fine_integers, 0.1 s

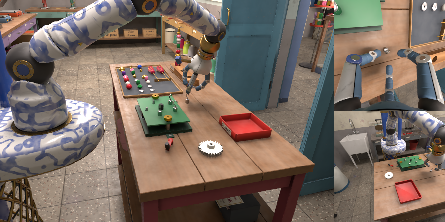R 585 198 926, -17 36 -92, 59 78 20, 44, tips 0 -30 147, 26 15 147, -26 15 147. Base. Camera 219 -740 1300, 25 87 -44, 96 -27 2
58489,19845,92599,-8486,-27088,-4303,4378,0,-2951,14687,2590,1505,14678,-2618,1506,14671,0,0,0

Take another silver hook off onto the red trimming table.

57983,20664,92294,-8852,-28717,-2163,4381,0,-2959,14686,2625,1467,14680,-2623,1514,14666,6,1,1
